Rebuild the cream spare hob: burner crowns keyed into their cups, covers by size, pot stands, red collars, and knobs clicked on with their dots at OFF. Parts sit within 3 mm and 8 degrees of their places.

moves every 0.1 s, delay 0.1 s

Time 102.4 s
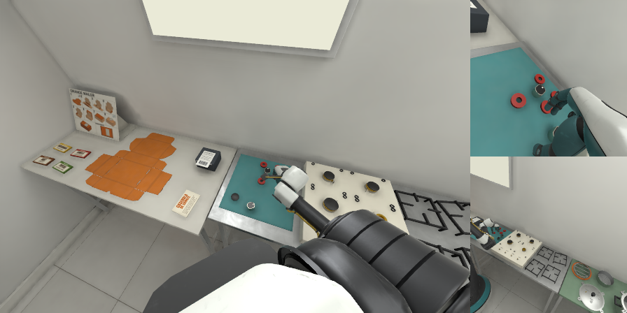C549 R544665351500600501485499599058t515510624i524583625m506583625r490540566l479539560e587619256 E474549

R441508491500458501500
R442509491500458500500
R441510491500458500500
R442510491499458500500
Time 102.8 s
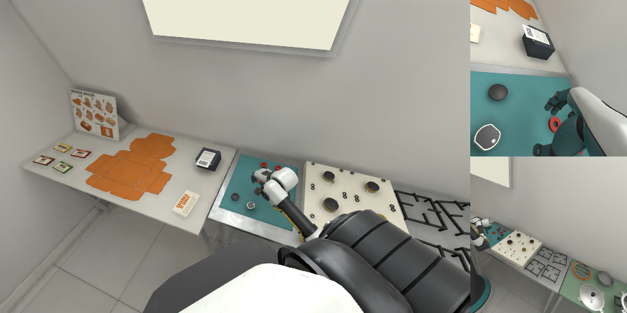C549 R525668347501600501441500581058t515510624i524583625m506583625r490540566l479539560e572627256 E474549

R444511491499459501500
R448511492500462501500
R457511493500470501500
R468510495499477501500
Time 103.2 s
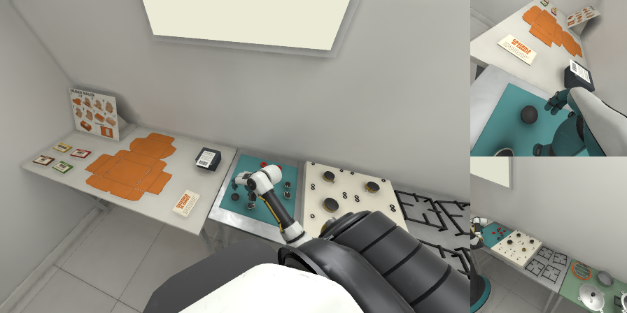C549 R505674344500600501408500540058t515510624i524583625m506583625r490540566l479539560e556632262 E474549

R481507497499486500500
R492504498
R497501498
hold
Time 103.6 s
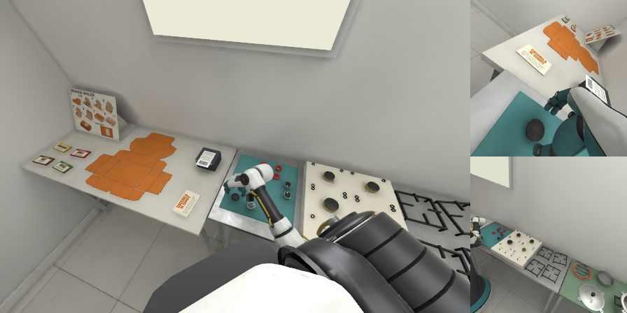C549 R502675343500600500405500532058t515510624i524583625m506583625r490540566l479539560e551632264 E474549

hold
R499499500
hold
R499502500t500503500i500499500m500498500
R499507500500499500500t501510499i500495500m500495499r500500498l500500498
R499512500t500504500i500498500m500498500r500500499l500500499
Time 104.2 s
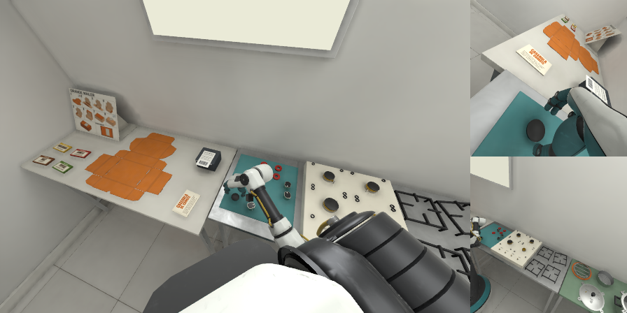C549 R501677343500600500405500532053t515513624i524582625m506581625r490540566l479539559e550632264 E474549

R499514500t501511499i500493500m500494499r500500498l500500498
R499514500t500497500i500501500m500501500r500500501l500500501
R499512499t500496500i500501500m500501500
R499510499
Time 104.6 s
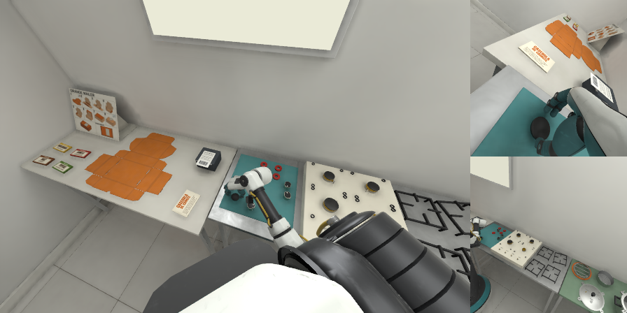C549 R501682343500600500405500531048t515516624i524580626m506580625r490540565l478539559e550632264 E474549

R500507499
R500505500
hold
hold
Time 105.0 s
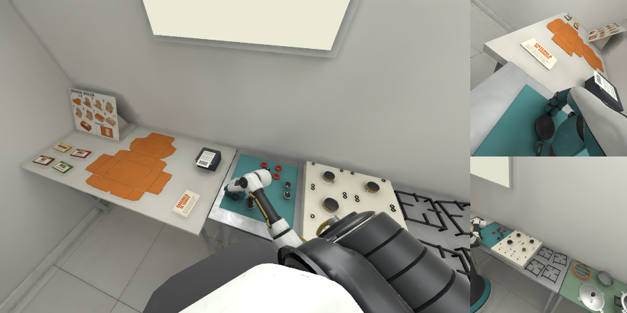C549 R501684343500600500405500531052t515513624i524580625m506580625r490540566l478539559e549632264 E474549

R499499500t500505500i500495500m500495500
R499498500
hold
Rt500504500i500495500m500495500
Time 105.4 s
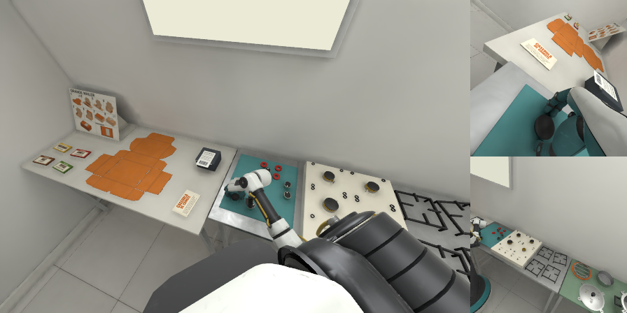C549 R501684343500600500405500531044t515517624i524577625m506576625r490540566l478539559e549632264 E474549

R499498499t500504500i500495500m500495500
Ri500495500
Rt500498500i500495500m500495500
Rt500504499i499498499m500498499
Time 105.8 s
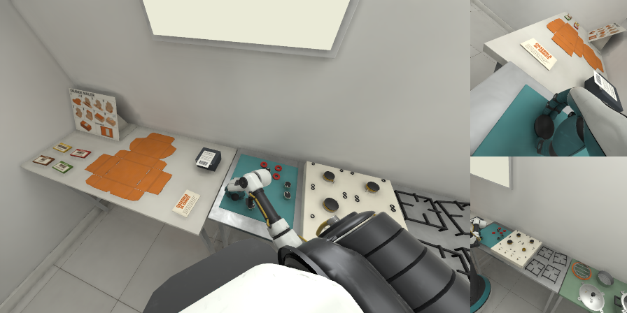C549 R501684343500600500405500531038t515518624i524572626m506572625r490540566l478539559e549632264 E474549

Rt501513498i499495499m500495499r500501498l501500498
R500498500t501523495i499493498m500494497r500500497
R500497500t501522495i499491498m500492497l501500497
R500496500t501522495i499488498m499490497r500500497
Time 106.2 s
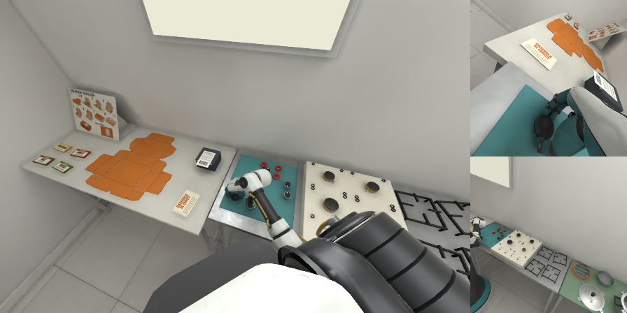C549 R501684343500600500405500531035t515521624i524572625m506571625r490540564l479539557e550632264 E474549

R499495499t502520495r500500497l501500498
R499492499i498488497l501501498
R499486499t502521495i498488497m500490497r500500497l500500498
R499478500
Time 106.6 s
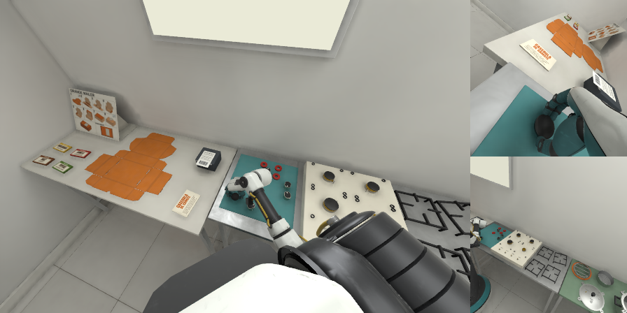C549 R501682343500600500405500531034t515521624i524571626m505570625r490540561l479540555e550632264 E474549

R499471500r500501497l500500498
R499466500
R500464499
R500465499r500501498l500501498
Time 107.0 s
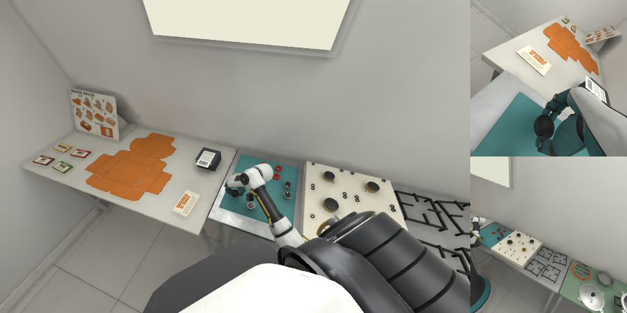C549 R501670343500600500405500531034t515521624i524571625m506570625r490541558l479540553e552632265 E474549

R499470499
R499476500
R499484500r500501499l500501499
hold
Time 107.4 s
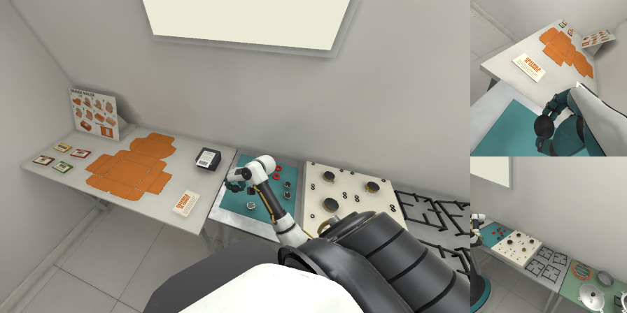C549 R502660343500600500405500532034t515521624i524571625m506570625r490542556l478541551e553631267 E474549

R499496499
hold
hold
hold
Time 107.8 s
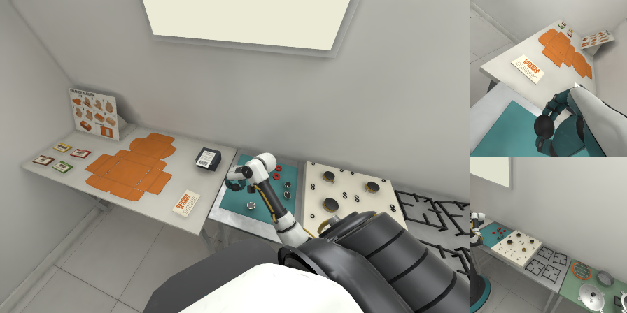C549 R502660343500600500405500531034t515521624i524571625m506570625r490542556l478542551e553631267 E474549

hold
hold
R499499500
hold
R498499501
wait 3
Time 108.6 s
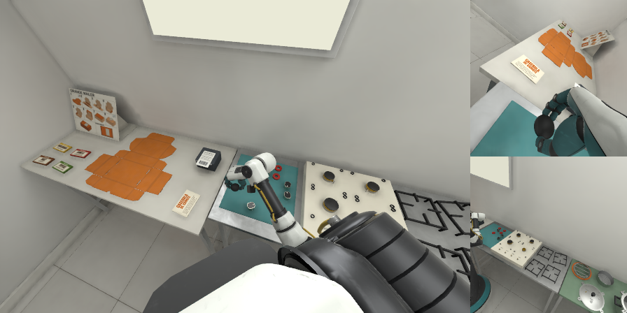C549 R501660344500600500405500531034t515521624i524571625m506570625r490542556l478542551e552631268 E474549

hold
B499498498
B496495495
B493491492
B491486489
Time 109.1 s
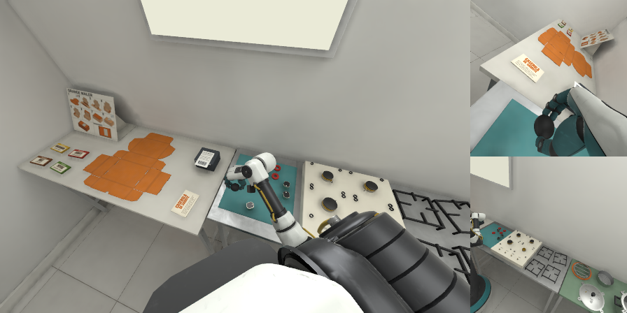C549 R502660344500600500405500531034t515521624i524571625m506570625r490542556l478542551e554631267 E474549

R502498498 B488482485
B485479481
B482476478
B480473476
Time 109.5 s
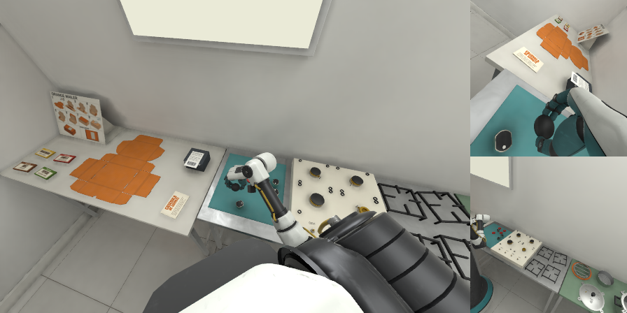C549 R502660344500600500405500531034t515521624i524571625m506570625r490542556l478542551e554631267 E474549

B479470474
B477467471
B475465469
B474464468
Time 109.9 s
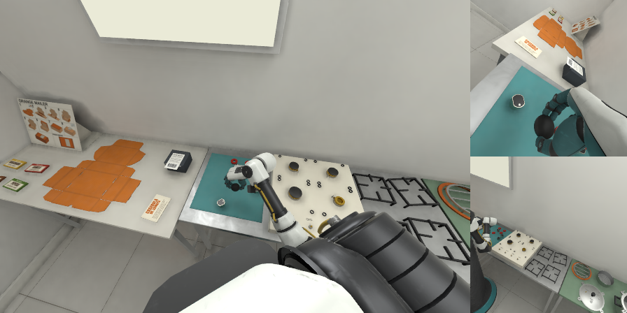C549 R502660344500600500405500531034t515521624i524571625m506570625r490542556l478542551e553631267 E474549

B472463467
B472462466
R498498498 B471460465
B471460465
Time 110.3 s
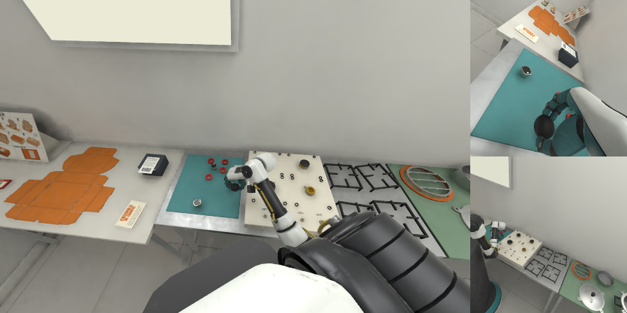C549 R501660344500600500405500531034t515521624i524571625m506570625r490542556l478542551e550631269 E474549

B471460465
B472462465
B472463466
B474464468
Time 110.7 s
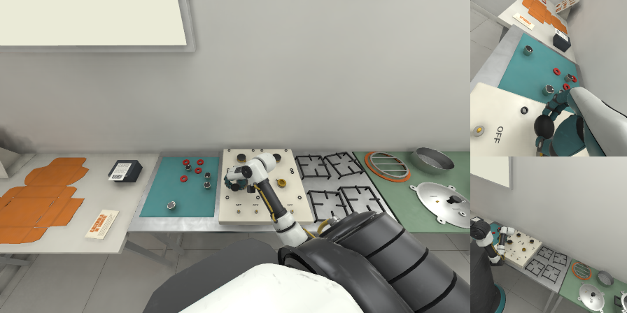C549 R501660343500600500405500531034t515521624i524571625m506570625r490542556l478542551e549631268 E474549

B475465470
B477467471
B478470473
B481474476
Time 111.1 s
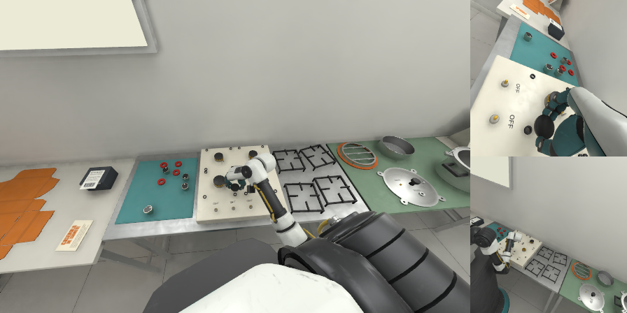C549 R501660343500600500405500531034t515521624i524571625m506570625r490542556l478542551e549631268 E474549

B483476479
B486479482
B488483486
B491487489
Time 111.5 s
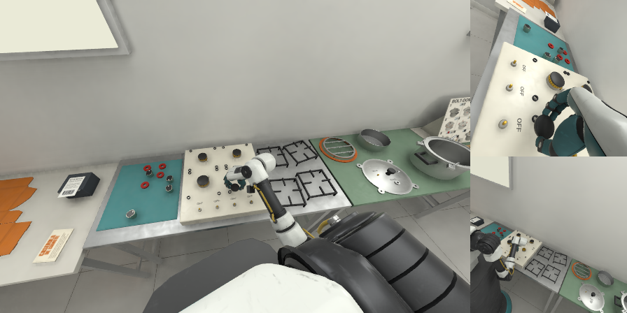C549 R501660343500600500405500531034t515521624i524571625m506570625r490542556l478542551e551632268 E474549

B493491492
B496495495
hold
Rt501521495m501491497r499501500
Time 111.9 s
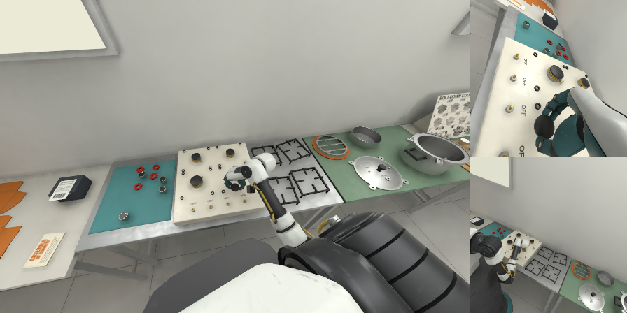C549 R501660344500600500405500531034t515521624i524571625m506570625r490542556l478542551e551632268 E474549

hold
hold
hold
hold
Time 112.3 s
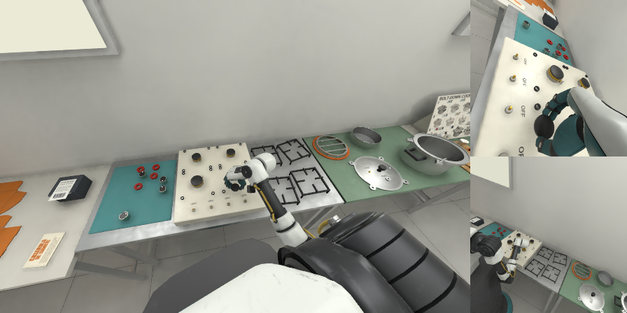C549 R501660344500600500405500531035t515521624i524571625m507570625r490543556l478542551e553631268 E474549

hold
hold
hold
R499498503500498500500
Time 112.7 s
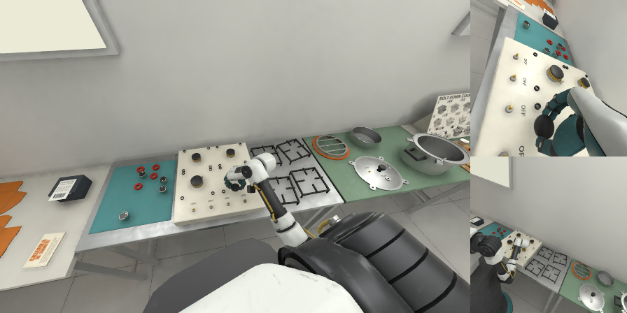C549 R501660344500600500405500531035t515521624i524571625m507570625r490543556l478542551e553631268 E474549

R500498508500495500500
R500498519500488500500
R500500529500481499500
R499501539500475499500
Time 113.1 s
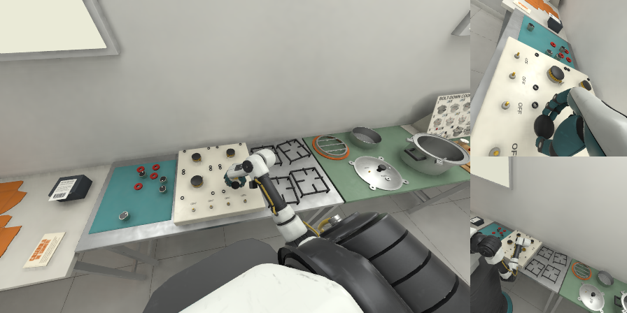C549 R501660350500600500402500518034t515521624i524571625m507570625r490543556l478542551e553629277 E474549

R500503542500473500500
R499504537500476500500
R500504527501482500500
R499503515501489500500
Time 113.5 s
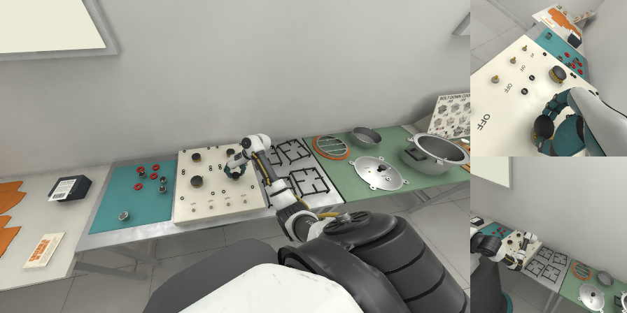C549 R502663364500600500401500484034t515521624i524571625m507570625r490543556l478542551e546622295 E474549

R500501505
hold
hold
hold
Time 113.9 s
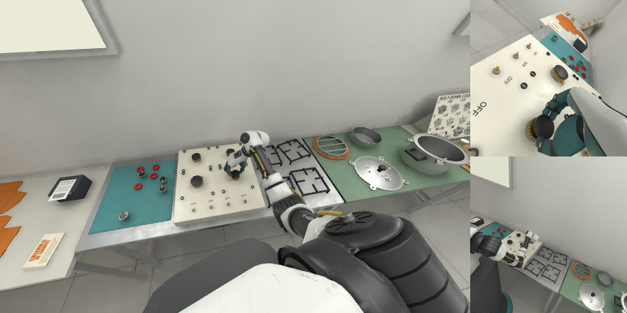C549 R502663366500600500402500482034t515521624i524571625m507570625r490543556l478542551e545621297 E474549

hold
R499500499t503521495
R499502499499500500500
R499503499
R499503500
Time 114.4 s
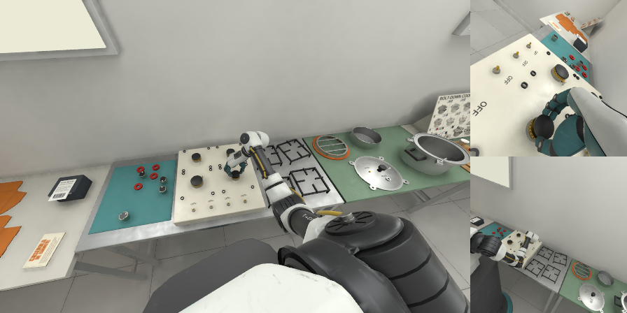C549 R502664366500600499402500482035t516521624i524571625m507570625r490543556l478542551e544621298 E474549

R499502499
R500502499
R500502499
R500502499
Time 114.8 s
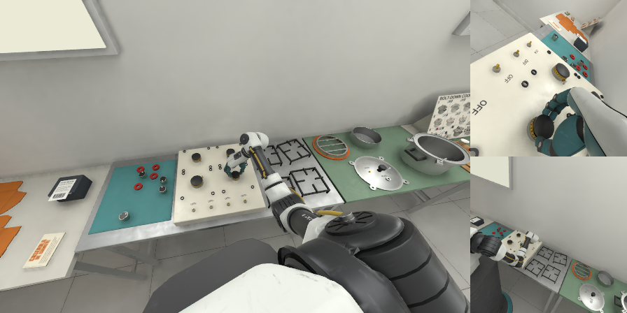C549 R502666366500600499402500482035t516521624i524571625m507570625r490543556l478542551e544621298 E474549

R499501499
hold
hold
hold
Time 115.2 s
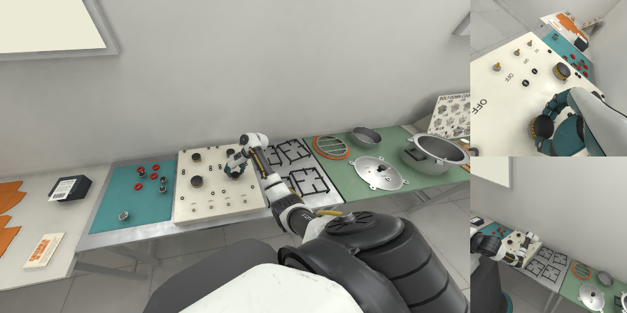C549 R502667366500600499402500482035t516521624i524571625m507570625r490543556l478542551e544621298 E474549

hold
R500499498
hold
R501499498
hold
R500499498500500500500
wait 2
R500498499t501513498i499493499m500494499
Rt500502500i500499500m500499500
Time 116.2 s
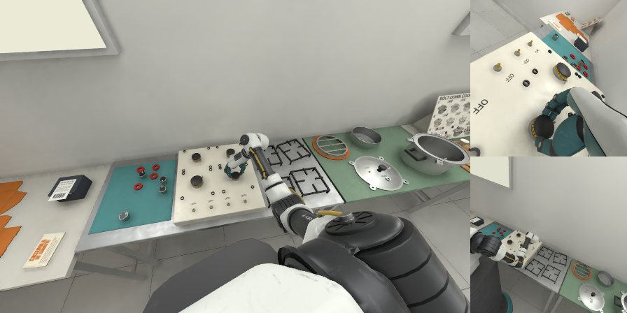C549 R502667366500600499402500482035t516521624i524571626m507570625r490543556l478542551e544621297 E474549

Rt500498500i500502500m500502500
Rt500496500i500504500m500504500
Rt500493500i500509500m500509500r500499501l500499501
R499497499t500488500i500514500m500514500r500499502
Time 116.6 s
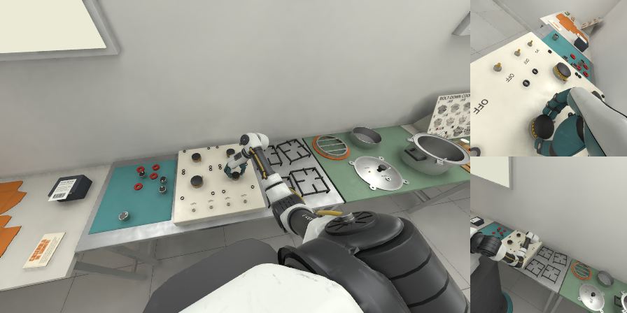C549 R502667366500600499402500482043t516516624i524576626m507575625r490543556l478542551e544621297 E474549

R500495499t500492500i500510500m500511500r500498506l501498505
R502492499500501500500m500505500r500499504l501499504
R512488500500506499500r500499507l501498504
R525484502500512499500t499500500i500499500l501499504
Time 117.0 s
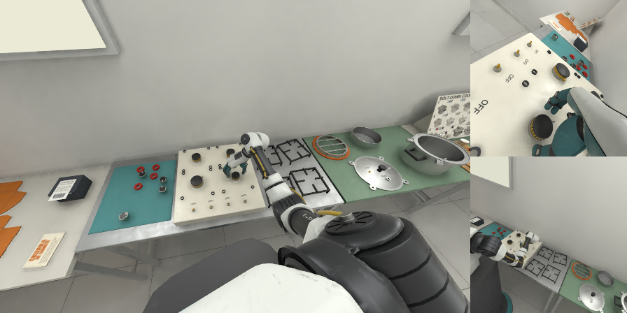C549 R505664366501600499401501487061t516508624i524586626m507585625r490541563l478539556e546621297 E474549

R543484504500519498500r500499504l501500504
R556487506500525497500r500500502
R566492507500530497500
R570496508500533497500
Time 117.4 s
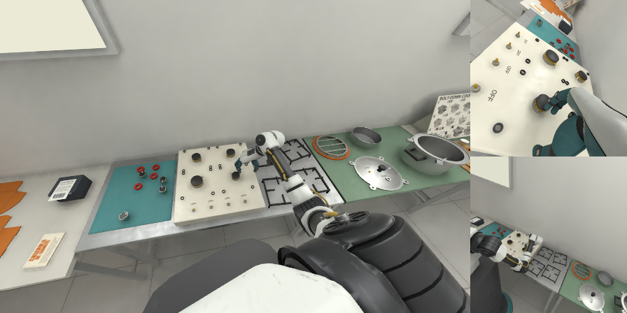C549 R527660369504600498402504521061t515509624i524585626m507585625r490540566l479539559e568618293 E474549

R575501508499536496500
R577504509499536496500
R576506509498536497500
R574507510498535497500
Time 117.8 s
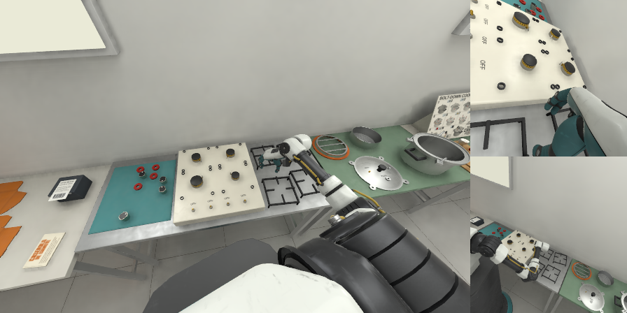C549 R552661372507600494420509559061t515509624i524585626m507585625r490540566l479539559e593605287 E474549

R573508510498534497500
R573510510498534497500
R571512509498533497500
R567514508497531498500
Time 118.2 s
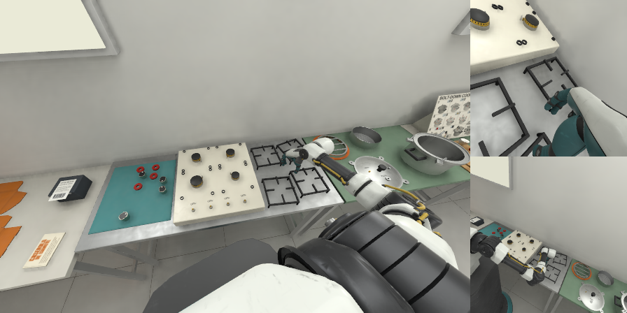C549 R580665376506599488454513588061t515509624i524585626m507585625r490540566l479539559e603594285 E474549

R555513506498525499500
R541512505498519499500
R523509502499512499500
R509505501
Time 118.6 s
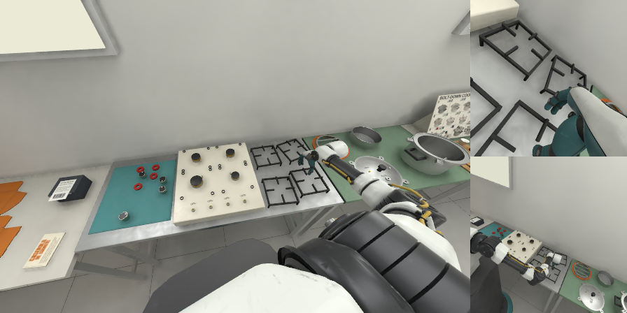C549 R598671378502599484480516597061t515509624i524585626m507585625r490540566l479539559e602594286 E474549

hold
R499499499500500499500
hold
hold
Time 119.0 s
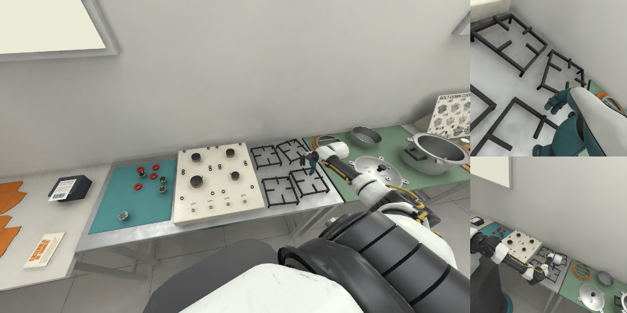C549 R599671378503599484481516597061t515509624i524585626m507585625r490540566l479539559e601595286 E474549

hold
hold
hold
R498498500
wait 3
R499502499
R499506500
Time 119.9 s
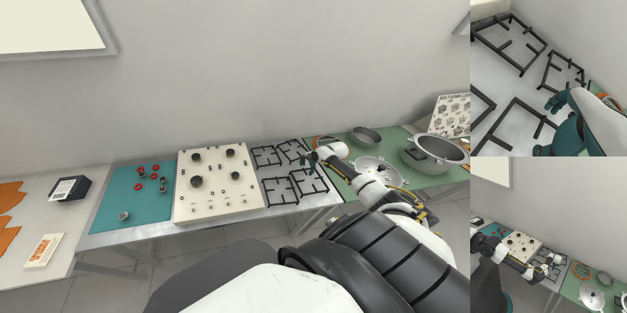C549 R598672379503599484481516597061t515509624i524585626m507585625r490540566l479539559e601596286 E474549

R500510500
R500510500
R499510499
R499508499
